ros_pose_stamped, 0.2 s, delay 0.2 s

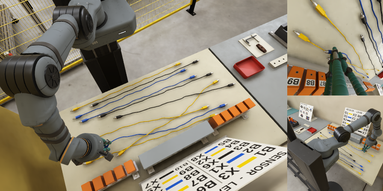R 529 -170 913, -10 23 -97, -99 10 12, 19. Base. Camera 730 -46 1683, -42 17 -89, 44 90 -4
pose: {position: {x: 0.5287, y: -0.1705, z: 0.9134}, orientation: {x: -0.661, y: 0.740, z: 0.118, w: 0.040}}
gripper: {position: 0.0187}
base: {forward: 0.0000, left: 0.0000, turn_left: 0.000}

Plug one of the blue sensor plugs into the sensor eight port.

pose: {position: {x: 0.5304, y: -0.1745, z: 0.9514}, orientation: {x: -0.766, y: 0.632, z: 0.122, w: 0.010}}
gripper: {position: 0.0099}
base: {forward: 0.0000, left: 0.0002, turn_left: 0.000}
